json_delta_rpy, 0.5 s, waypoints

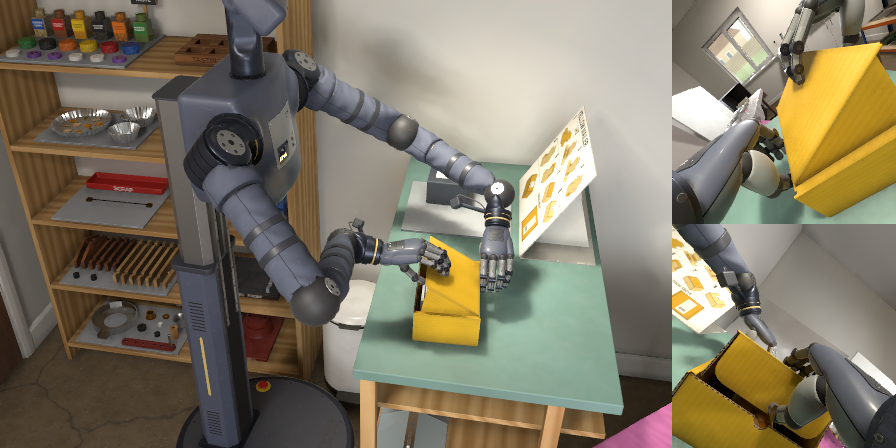R 466 -5 958, 62 14 -77, 75 16 64, 50, tips 15 16 124, 22 81 125, 4 80 125, -13 80 122, -27 82 109. L 585 62 900, 2 -28 -96, -8 96 -28, 25, tips 15 -27 125, 21 -67 126, 4 -66 125, -13 -67 121, -27 -70 110. Base. Camera 648 -1350 1951, -25 81 -54, 96 28 -2

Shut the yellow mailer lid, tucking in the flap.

{"right": {"position": {"x": -21.4, "y": -2.9, "z": -19.6}, "rotation": {"roll": -0.9, "pitch": 12.0, "yaw": -0.2}, "grip": 0.46, "thumb": {"thumb_x": 0.5, "thumb_y": 6.0, "thumb_z": 0.1}, "index": {"index_x": -0.6, "index_y": -3.6, "index_z": 0.1}, "middle": {"middle_x": 0.0, "middle_y": -1.1, "middle_z": 0.2}, "ring": {"ring_x": 0.0, "ring_y": -3.9, "ring_z": 0.0}, "little": {"little_x": 0.0, "little_y": -5.0, "little_z": 0.0}}, "left": {"position": {"x": 0.1, "y": 0.1, "z": 0.1}, "rotation": {"roll": 0.0, "pitch": -0.1, "yaw": 0.0}, "thumb": {"thumb_x": 0.0, "thumb_y": -0.1, "thumb_z": 0.0}, "index": {"index_x": 0.1, "index_y": -0.3, "index_z": 0.1}, "ring": {"ring_x": 0.0, "ring_y": -0.1, "ring_z": 0.0}, "little": {"little_x": -0.1, "little_y": -0.1, "little_z": 0.0}}}
